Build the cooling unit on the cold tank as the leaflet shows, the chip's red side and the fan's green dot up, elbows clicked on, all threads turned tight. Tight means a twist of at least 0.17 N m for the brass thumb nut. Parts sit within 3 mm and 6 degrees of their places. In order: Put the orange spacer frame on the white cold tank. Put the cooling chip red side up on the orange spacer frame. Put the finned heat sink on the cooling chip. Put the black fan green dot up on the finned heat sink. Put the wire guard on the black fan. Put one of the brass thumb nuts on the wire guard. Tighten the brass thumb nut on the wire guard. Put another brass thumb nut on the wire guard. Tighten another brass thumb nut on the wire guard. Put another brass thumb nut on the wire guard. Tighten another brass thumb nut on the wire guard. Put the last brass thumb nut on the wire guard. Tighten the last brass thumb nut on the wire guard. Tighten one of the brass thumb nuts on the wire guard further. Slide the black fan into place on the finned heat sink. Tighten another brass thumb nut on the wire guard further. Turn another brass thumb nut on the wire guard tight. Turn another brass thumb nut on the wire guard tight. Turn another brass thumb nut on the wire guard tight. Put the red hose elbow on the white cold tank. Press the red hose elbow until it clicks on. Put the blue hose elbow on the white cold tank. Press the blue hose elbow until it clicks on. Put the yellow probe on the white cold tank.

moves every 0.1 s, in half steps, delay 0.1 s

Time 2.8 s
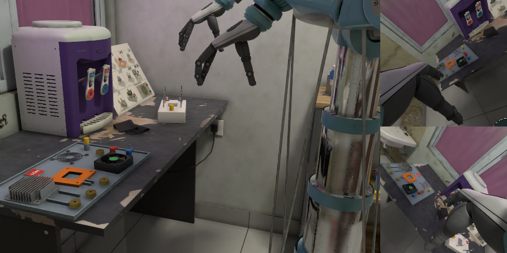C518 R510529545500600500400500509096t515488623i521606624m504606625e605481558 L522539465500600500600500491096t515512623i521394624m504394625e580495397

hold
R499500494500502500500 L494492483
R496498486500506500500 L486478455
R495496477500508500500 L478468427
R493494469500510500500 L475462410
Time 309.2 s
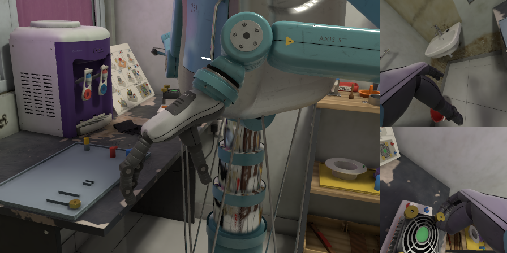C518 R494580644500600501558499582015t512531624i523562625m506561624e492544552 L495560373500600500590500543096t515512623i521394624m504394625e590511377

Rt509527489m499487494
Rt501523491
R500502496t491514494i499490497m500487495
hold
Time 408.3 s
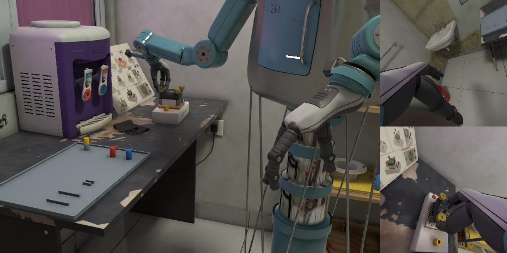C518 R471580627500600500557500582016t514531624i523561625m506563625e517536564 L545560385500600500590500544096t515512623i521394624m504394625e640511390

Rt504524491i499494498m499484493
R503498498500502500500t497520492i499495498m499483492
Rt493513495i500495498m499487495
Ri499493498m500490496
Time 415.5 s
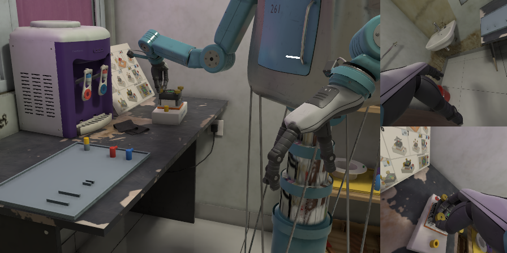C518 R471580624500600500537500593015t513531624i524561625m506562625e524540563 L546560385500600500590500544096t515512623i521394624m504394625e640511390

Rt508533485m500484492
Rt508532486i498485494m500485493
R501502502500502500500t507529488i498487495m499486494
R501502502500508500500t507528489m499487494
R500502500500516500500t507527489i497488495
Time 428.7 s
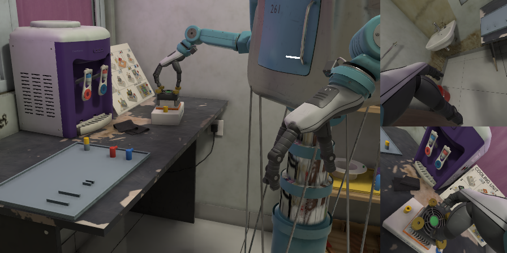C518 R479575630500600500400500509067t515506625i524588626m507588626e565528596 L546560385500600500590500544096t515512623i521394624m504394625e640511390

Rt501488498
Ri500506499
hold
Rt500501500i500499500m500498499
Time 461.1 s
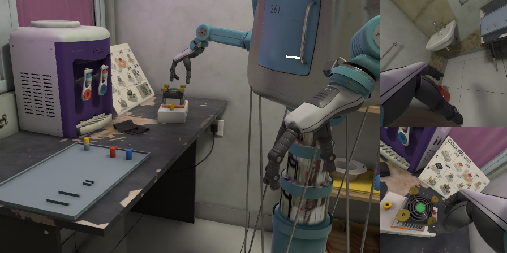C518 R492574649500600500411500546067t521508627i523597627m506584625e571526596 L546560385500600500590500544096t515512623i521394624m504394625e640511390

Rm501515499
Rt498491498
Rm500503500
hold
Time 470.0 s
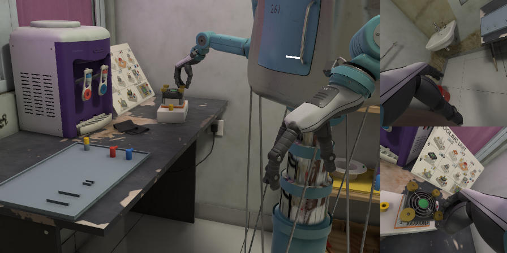C518 R494580647500600500423500564015t514530624i524566626m506555622e571531589 L546560386500600500590500544096t515512623i521394624m504394625e641511390

Rt502496500i500505500m500509501
Rt502495500i500502500m500512502
Rt501496500m501513503
Rt500498501m500506503
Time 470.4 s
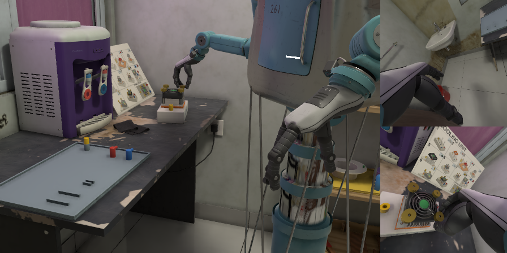C518 R494580647500600500423500564026t516526624i524569626m506565623e570532588 L546560385500600500590500544096t515512623i521394624m504394625e641511390

R501500502t499500501
hold
Rt499501500m500499500
hold
hold
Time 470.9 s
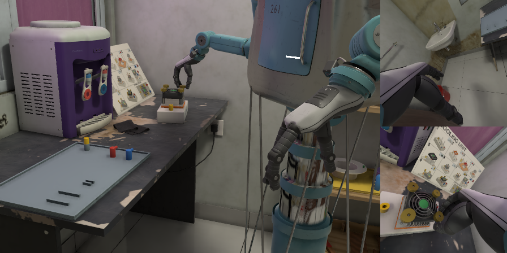C518 R494580647500600500423500564029t515525625i524569626m506569626e570531589 L546560385500600500590500544096t515512623i521394624m504394625e640511390

R498490497t500499500i500501500m500501500
R496480493500502500500
R497474488500504500500
R498474478500508500500
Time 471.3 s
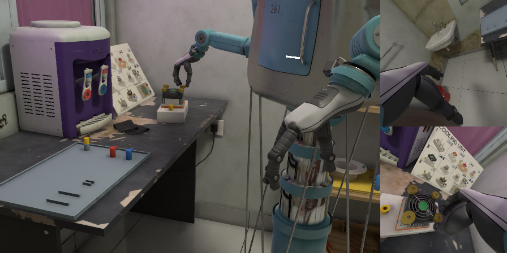C518 R494577646500600500424500564030t515524625i524569626m506569626e571531589 L546560386500600500590500544096t515512623i521394624m504394625e640511390

R496480460500512500500
R494490445498516501500
R492496441500516500500
R493500448500516500500
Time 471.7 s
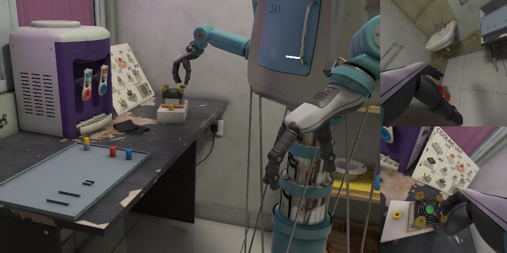C518 R493573637500600500430500571030t515524625i524570626m506570626e571534583 L546560385500600500590500544096t515512623i521394624m504394625e640511390

R497506457500512500500
R499510468500510500500
R498508482
hold
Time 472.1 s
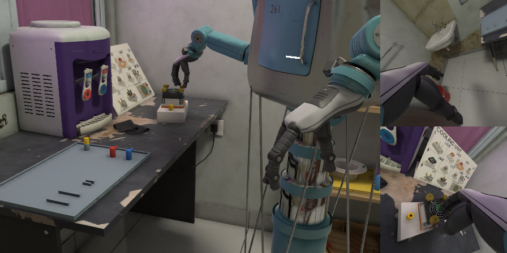C518 R492575628499600500437500577030t515524625i524570626m506570626e571538575 L546560385500600500590500544096t515512623i521394624m504394625e640511390

hold
R500500500
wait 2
R500504500
R501510497499500498500
R501514497
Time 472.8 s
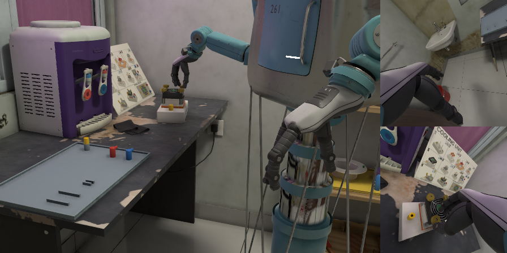C518 R492575628499600500437500577030t515524625i524570626m506570626e570539574 L546560385500600500590500544096t515512623i521394624m504394625e640511390

R500514500
R500514500
R500512500
R500510500
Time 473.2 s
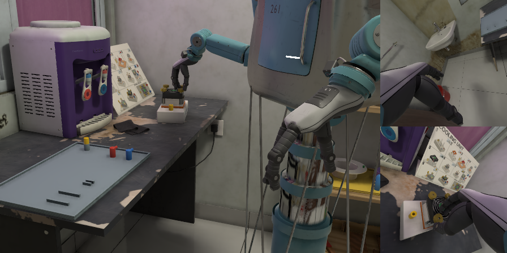C518 R492578628500600500437501577030t515524625i524570626m506570626e570539574 L546560385500600500590500544096t515512623i521394624m504394625e640511390

R500508500
hold
hold
hold
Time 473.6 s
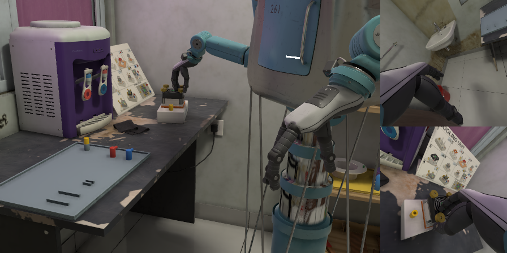C518 R492580628500600500437500577030t515524625i524570626m506570626e570539573 L546560385500600500590500544096t515512623i521394624m504394625e640511390

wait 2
Rt500506500i500494500m500494500
hold
Rt500506500i500494500m500494500
R501500502i500494500m500494500
Rt501509497i500496498m500496498
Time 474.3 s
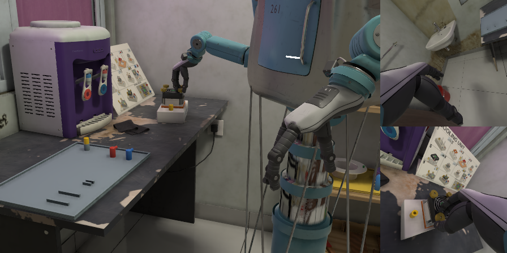C518 R492580628500600500437500577020t515529625i524564626m506564626e570539573 L546560385500600500590500544096t515512623i521394624m504394625e640511390

Rt502520493i499491497m500492496
R500500500500502500500t503531487i498487494m499488493
R500498500500504500500
R498498501500514500500t503530488i497486495m499487494
R498498501501528502500
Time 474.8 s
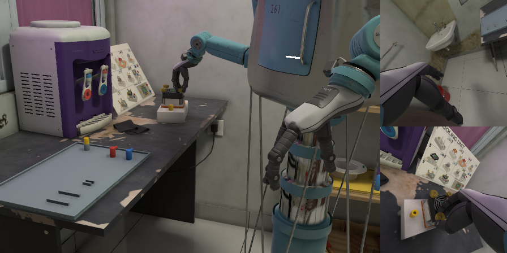C518 R492580628500600499438501578015t515531624i524562625m506562624e570539573 L546560385500600500590500544096t515512623i521394624m504394625e640511390

R498498501501536502500
R498498501500538500500
R499498503502538499500
R501500502502536499500t509530488m500486494
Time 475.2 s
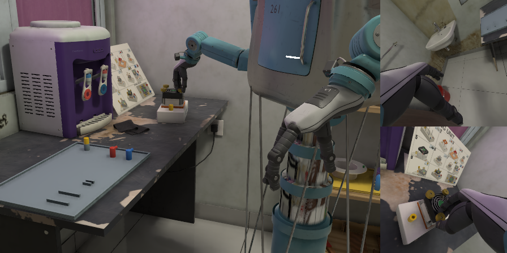C518 R492580627500600499457500590015t511531624i523561625m505562625e564542567 L545560385500600500590500544096t515512623i521394624m504394625e640511390

R501498502500522500500
hold
Rt512530488
hold
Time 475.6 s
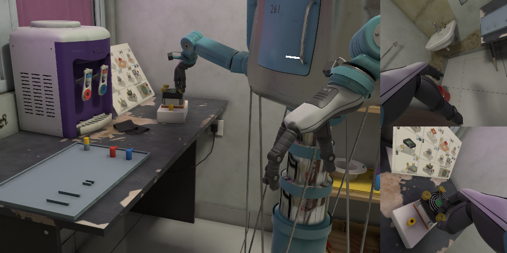C518 R492580628499600499472500596015t509532624i524560625m506563625e559544564 L545560385500600500590500544096t515512623i521394624m504394625e640511390

R501500502502504499500
R501500502500510500500t513530487
R501498502500516500500
R498498501500518500500t514530487i497487495
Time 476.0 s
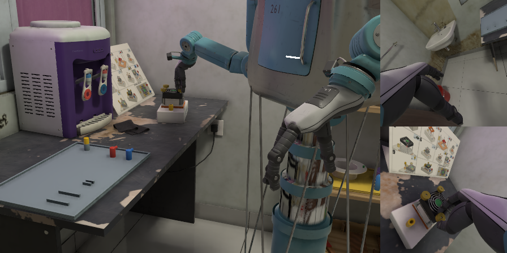C518 R492580628500600500477500597014t510532624i524561625m505561625e558544563 L546560385500600500590500544096t515512623i521394624m504394625e640511390

R496498500500518500500
Rt513530487i497485494
R496498500500504500500
Rt514530487m500490495
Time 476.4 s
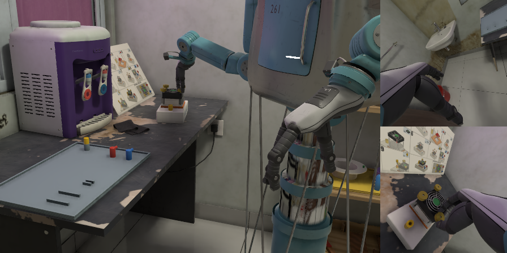C518 R492580628500600500486500599014t511532624i523562625m506560624e554545561 L545560385500600500590500544096t515512623i521394624m504394625e640511390

hold
Rt511522492i498489496m500493496
Rt504508498i499496499m500497499
Rt500499500i500501500m499500500
Rt500499500i500501500m500501500
R497500499t500499500i500502500m500502500
Rt501499500i500503500m500503500
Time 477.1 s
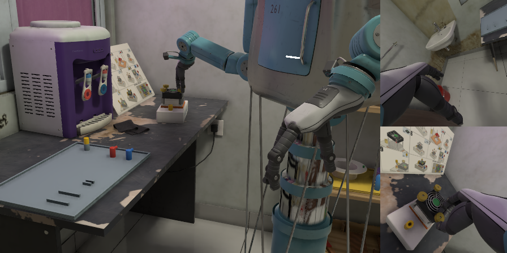C518 R492580628500600500487500599019t510529624i523564625m506561625e554545561 L546560386500600500590500544096t515512623i521394624m504394625e640511390

Rt502495500i500505500m500505500
Rt504495500m500505500
Rt505497500i500502500
Rt503500500
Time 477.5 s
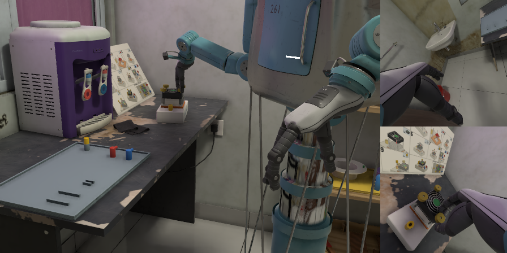C518 R492580628500600500487500599028t512524624i523568625m506567625e554545561 L545560385500600500590500544096t515512623i521394624m504394625e640511390

Rt502501500
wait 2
R502488499t500499500i501501500m501502500
R501478502
R491474515500496500500
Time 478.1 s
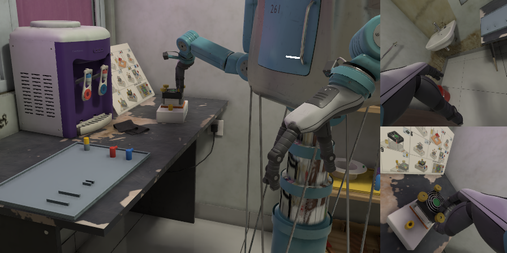C518 R492579628500600500487500599028t515525624i523568625m506568625e554545561 L546560386500600500590500544096t515512623i521394624m504394625e640511390

R475476532500490500500i500501500
R459484551500486500500
R450492559500484500500
R450496559500484500500
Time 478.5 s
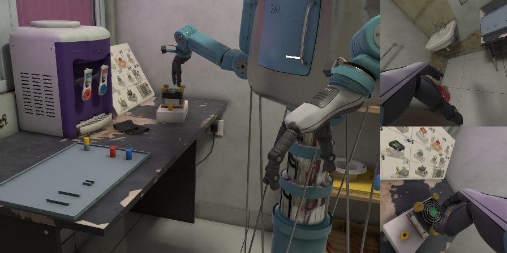C518 R487574634500600500481500598030t515524624i524570625m507569625e550543568 L546560385500600500590500544096t515512623i521394624m504394625e641511390

R457500552500486500500
R467504542500488500500
R474508530501490502500
R484506517
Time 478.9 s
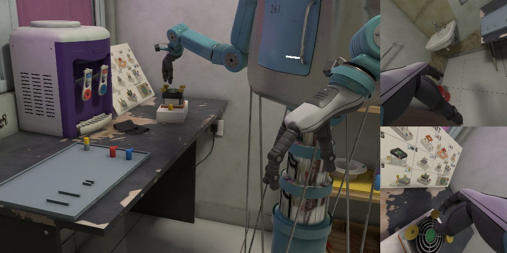C518 R478574645501600499470501596031t515524624i524570625m507569625e542539579 L545560386500600500590500544096t515512623i521394624m504394625e641511390

hold
hold
hold
hold
R499506498500498500500
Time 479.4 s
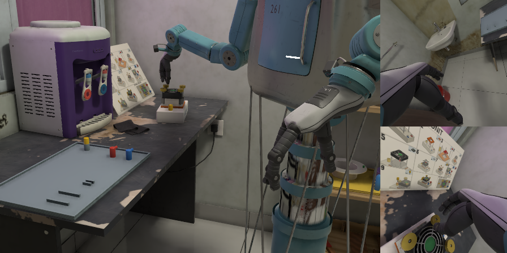C518 R476575647500600500468500595031t515524624i524570625m507569625e541539580 L546560385500600500590500544096t515512623i521394624m504394625e641511390

R496510498
R498512497
R499514498
R500514500
